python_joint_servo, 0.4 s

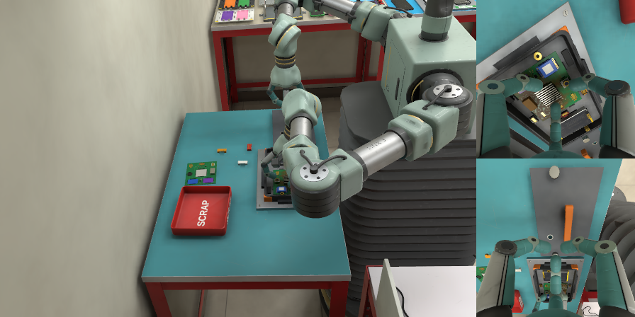R joints 108 34 -102 124 -107 96 88, 390 -123 95, 0 0 -100, -87 49 0, 17, tips 0 -16 133, 14 9 133, -14 9 132. L joints 84 40 -86 133 -143 115 55, 402 148 28, 19 0 -98, 98 0 19, 44, tips 0 31 133, 26 -15 132, -26 -15 132. Torso joints 254. Base. Camera 403 1055 825, 10 -78 -62, -99 -6 -9
right.servo_j([1.892, 0.593, -1.780, 2.168, -1.875, 1.681, 1.534])
right.gripper.move(0.017)
right.move_thumb(0.000, -0.016, 0.133)
right.move_index(0.014, 0.009, 0.133)
right.move_middle(-0.014, 0.009, 0.132)
left.servo_j([1.466, 0.690, -1.507, 2.329, -2.498, 2.007, 0.959])
left.gripper.move(0.044)
left.move_thumb(0.000, 0.031, 0.133)
left.move_index(0.026, -0.015, 0.132)
left.move_middle(-0.026, -0.015, 0.132)
torso.move(0.254)
base.move(0.000, 0.000, 0.000)

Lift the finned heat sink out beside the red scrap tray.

right.move_index(0.015, 0.008, 0.133)
right.move_middle(-0.015, 0.009, 0.132)
left.servo_j([1.459, 0.690, -1.512, 2.328, -2.507, 2.003, 0.962])
left.gripper.move(0.039)
left.move_thumb(0.000, 0.028, 0.133)
left.move_index(0.022, -0.013, 0.132)
left.move_middle(-0.022, -0.013, 0.132)
